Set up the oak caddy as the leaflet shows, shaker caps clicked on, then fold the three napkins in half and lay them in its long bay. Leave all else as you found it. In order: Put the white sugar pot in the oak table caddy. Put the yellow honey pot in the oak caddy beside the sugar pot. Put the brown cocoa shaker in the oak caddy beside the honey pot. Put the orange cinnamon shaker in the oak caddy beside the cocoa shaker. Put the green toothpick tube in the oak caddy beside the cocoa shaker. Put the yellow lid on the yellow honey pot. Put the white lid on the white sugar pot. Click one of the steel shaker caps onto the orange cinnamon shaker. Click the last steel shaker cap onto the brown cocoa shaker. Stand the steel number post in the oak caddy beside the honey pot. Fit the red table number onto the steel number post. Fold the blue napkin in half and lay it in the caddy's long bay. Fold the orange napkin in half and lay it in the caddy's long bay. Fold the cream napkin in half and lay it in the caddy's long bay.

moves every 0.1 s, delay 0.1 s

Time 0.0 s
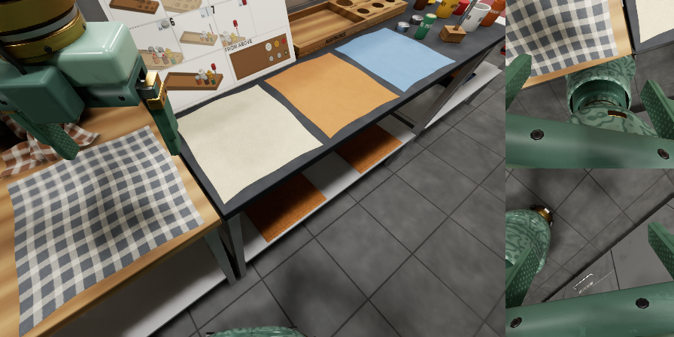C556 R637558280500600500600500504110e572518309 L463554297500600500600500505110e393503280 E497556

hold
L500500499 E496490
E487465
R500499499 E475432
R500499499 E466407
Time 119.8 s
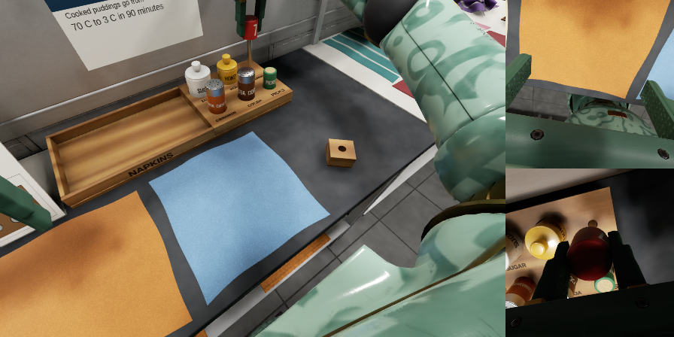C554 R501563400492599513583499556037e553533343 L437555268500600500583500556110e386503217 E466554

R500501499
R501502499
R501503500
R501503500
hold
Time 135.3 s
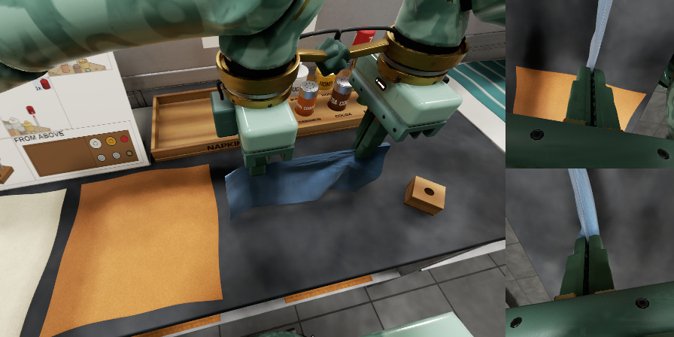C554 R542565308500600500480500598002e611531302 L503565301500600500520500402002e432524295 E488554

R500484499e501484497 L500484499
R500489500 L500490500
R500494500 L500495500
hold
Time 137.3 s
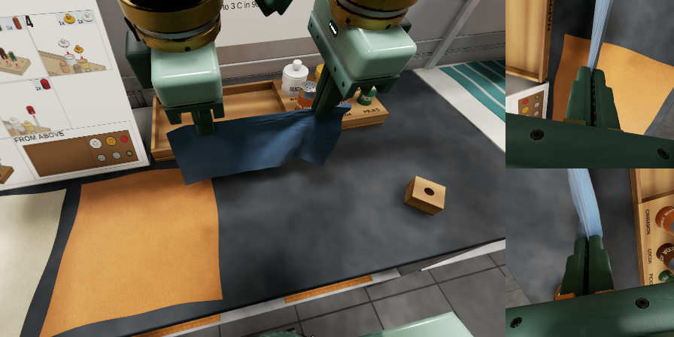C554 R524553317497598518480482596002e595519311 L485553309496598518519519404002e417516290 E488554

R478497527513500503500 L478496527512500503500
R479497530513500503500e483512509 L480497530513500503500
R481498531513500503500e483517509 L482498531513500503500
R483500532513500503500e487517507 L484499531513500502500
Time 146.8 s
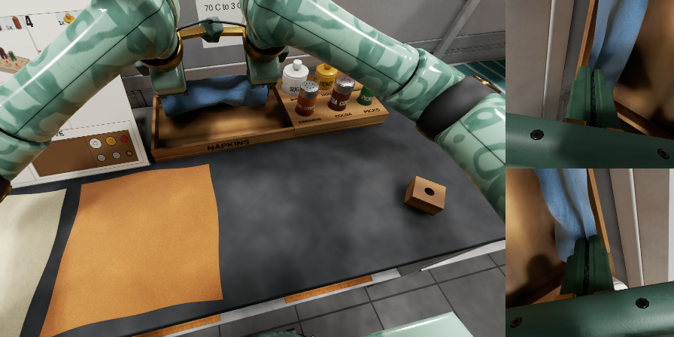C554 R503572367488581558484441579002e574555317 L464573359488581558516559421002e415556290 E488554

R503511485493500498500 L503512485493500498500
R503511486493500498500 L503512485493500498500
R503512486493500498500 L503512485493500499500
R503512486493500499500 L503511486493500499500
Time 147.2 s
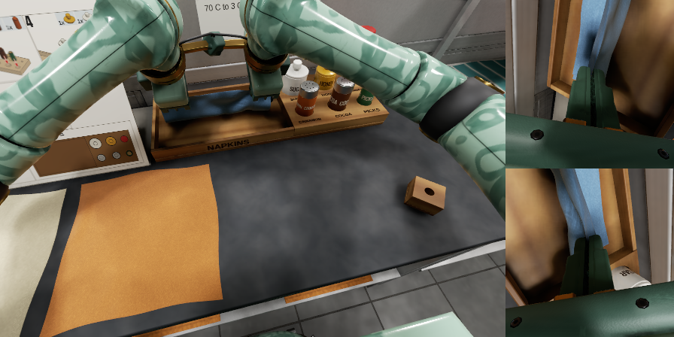C554 R504579360490587548482451585002e575555317 L465579351490587548517549415002e414557289 E488554

R503512485493500499500 L503512487493500498500
R503512485493500498500 L503513486493500498500
R503512486493500498500 L503513486493500499500
R503513487493500499500 L503512487493500499500
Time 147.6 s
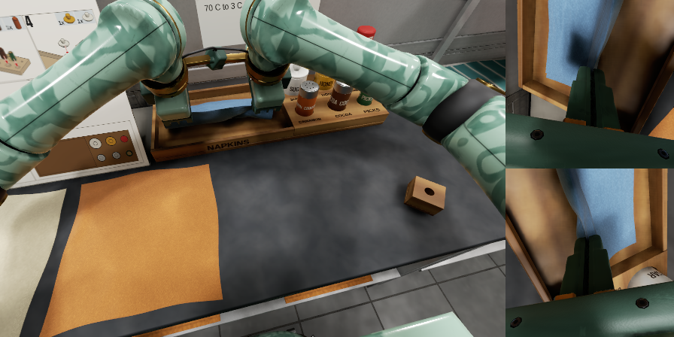C554 R505584354492592539481460590002e577556316 L466584346492592539518540410002e413558288 E488554

R503513487493500499500 L503512487493500499500e500506498
R503511488494500499500 L502512488494500499500
R502509490495500499500 L502510490495500499500
R501507492496500499500 L501506492496500499500
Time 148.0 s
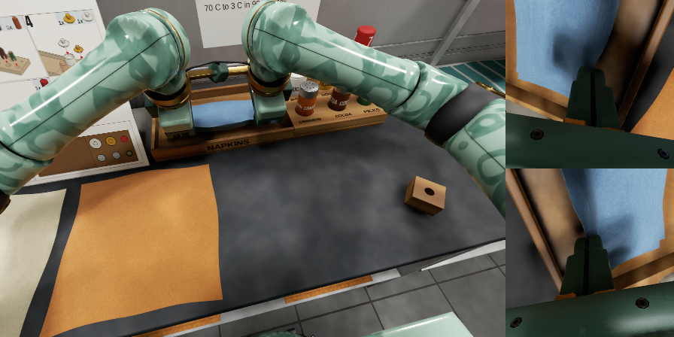C554 R506589350493595532481467593002e577557316 L467589341493595532519533407002e413560288 E488554

R501504495 L501504495
L501502497499500500500
R501500499499500500500
Re499503500
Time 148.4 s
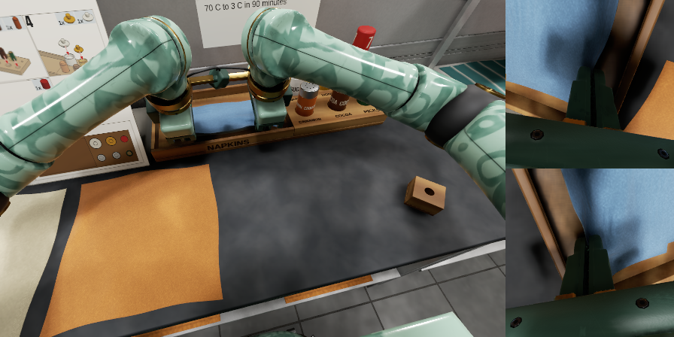C554 R507591348494596529481470594002e578557316 L468591340494596529519530406002e413560287 E488554

R500499499
hold
hold
hold
R500500500501500500516 L500499500500500500516
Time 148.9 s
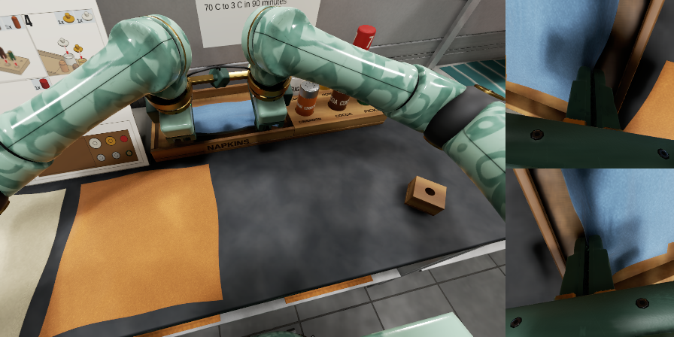C554 R507590348494596529481471594002e577558316 L468590340494596529519530406002e413560287 E488554

hold
hold
L500500499
hold
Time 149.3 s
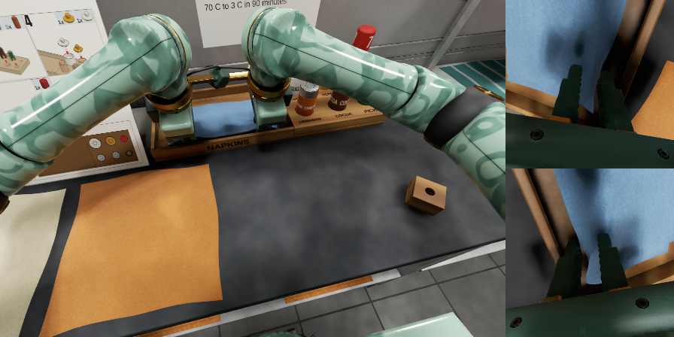C554 R507590348494595529481470593018e577558316 L468590340494596529519530406018e413560287 E488554

hold
R500496499 L500496499
R500491498 L500491498
R501484496499500500504 L501484495500500500504
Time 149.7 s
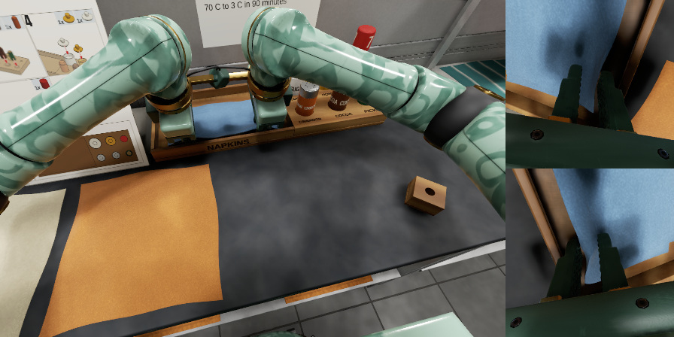C554 R507590348494595529481470593018e577558316 L468590340494596529519530406018e413560287 E488554

R502475493498500499500 L501476492499500499500
R502471490497500499509 L502471491497500499509
R502471489497500499500 L502471489496500500500
R502478491497500499500 L502479491497500500500
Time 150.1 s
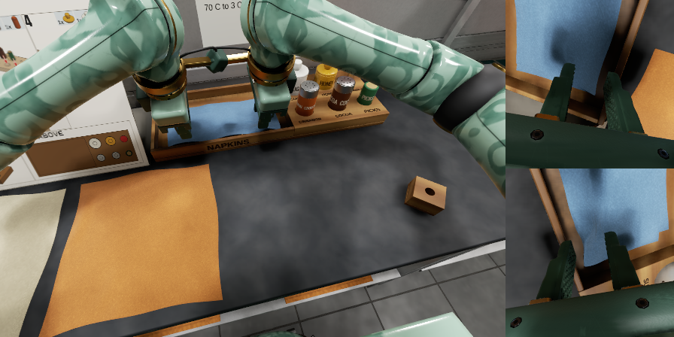C554 R507579345495596526481473594031e578546318 L468579337495596527519527406031e411548290 E488554

L501490495
R500497499
L500500500499500500500
hold
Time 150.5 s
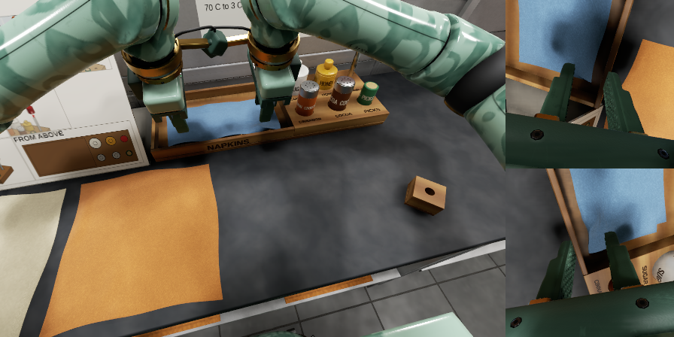C554 R508575343495597524481475595031e578544318 L468576335495597525519525405031e411545290 E488554

hold
R496499491499500500503 L496498493499500499503
R491498481497500500505 L491498485498500499505
R486497472496500499500e489492502 L485497474497500499500e480496490
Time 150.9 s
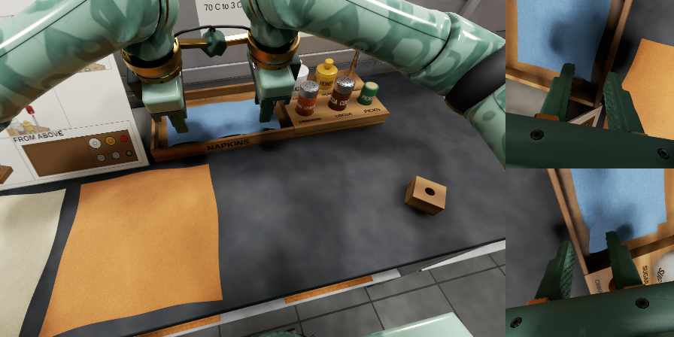C554 R506575341495597523481476595036e577542318 L467575333496597523519524405036e408544288 E488554

R483496466495500499503e484490503 L481497467495500499503e475494486
R479497462494500499500e480487503 L478497462494500499500e472491483
R477498459494500498500e476486503 L476498459493500499500e470491480
R475500459494500498500e472489502 L474501459493500499500e469495476
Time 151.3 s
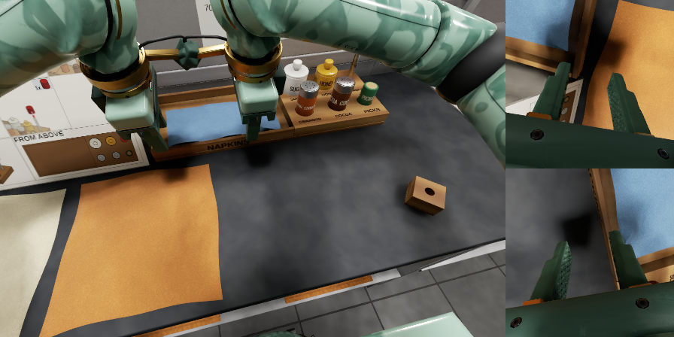C554 R498574327497599516481484597039e568537320 L459574319497599517520517403039e396542281 E488554

R473503460494500499505e470493501 L473504460494500499505e469498473
R472505460495500499500e468496500 L472505461494500499500e470500471
R473505461495499499500e467498498 L472506461494500499500e471501468
R474506462494499499500e467500496 L473508461494500499500e473502466
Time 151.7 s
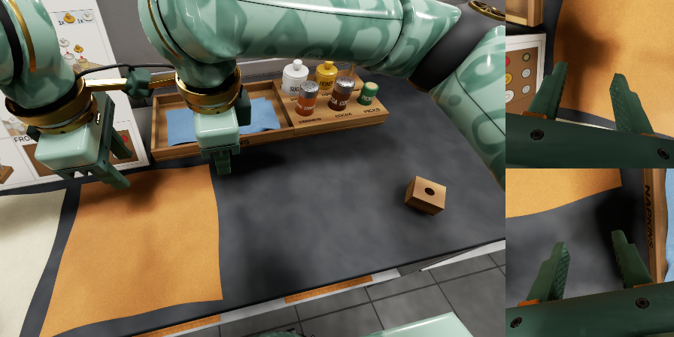C554 R486576309499600508480491598044e555535320 L447576302499600509520509402044e383541269 E488554

R476509464495500499500e469504495 L474510463495500500500e476504465
R481515471496500500500 L480515471495500500500e482509471
R486518479497500500500 L486519480
R492517487498500500500 L492518487497500500500
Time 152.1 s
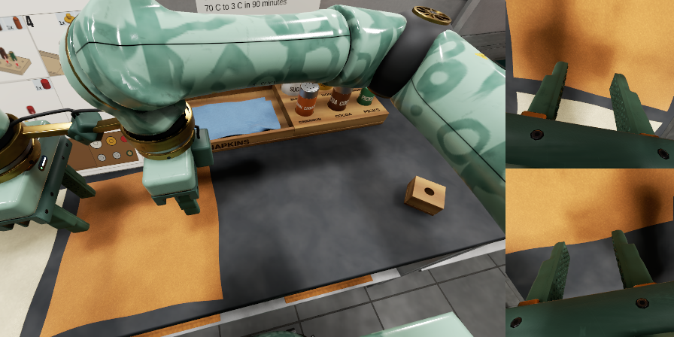C554 R477582296500600502480498598044e544538318 L438582289500600502520502402044e375545256 E488554

R496513492499500500500 L495512491
R499507496 L498506496
L500502499
hold
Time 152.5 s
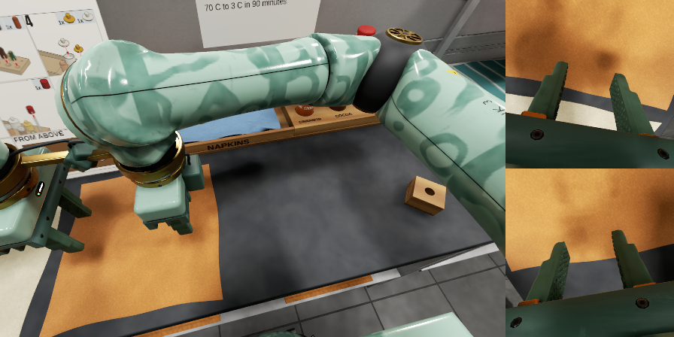C554 R475586293500600500480500598044e542541318 L436586286500600500520500402044e373547254 E488554

R500499500
R500501500 L500501499
R500509502 L500510499
R500517503 L500519499
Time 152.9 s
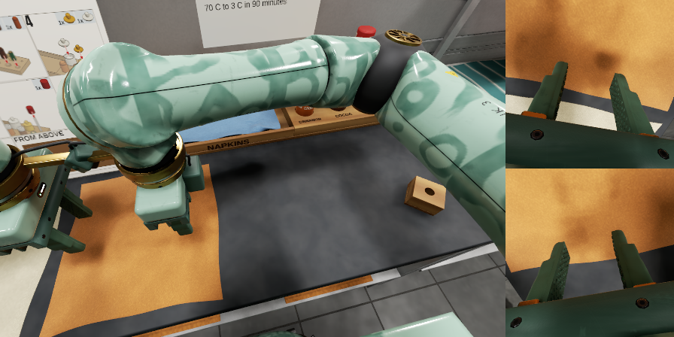C554 R475587293500600500480500598044e542541318 L436587286500600500520500402044e373548254 E488554

R500519502 L500520500
R500517500 L501517500
R500512499 L501512499
R500508500 L500508499
